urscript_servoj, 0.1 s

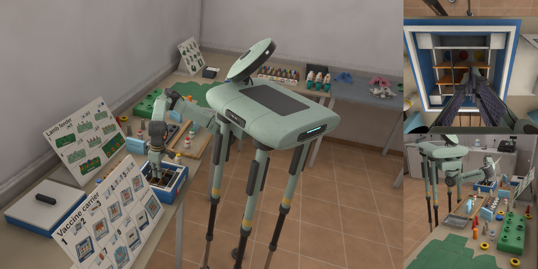R joints -33 109 -78 113 -68 93 -69, 200 427 82, 0 0 -100, -62 79 0, 2. Torso joints 601. Base. Camera -730 871 949, 68 -50 -53, -55 -83 7
servoj([-0.5793, 1.9072, -1.3617, 1.9712, -1.1787, 1.6239, -1.2114])
rq_move(250)
set_torso([0.601])
set_base([0.000, 0.000, 0.0000])

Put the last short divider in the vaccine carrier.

servoj([-0.5792, 1.9043, -1.3658, 1.9712, -1.1830, 1.6217, -1.2131])
rq_move(218)
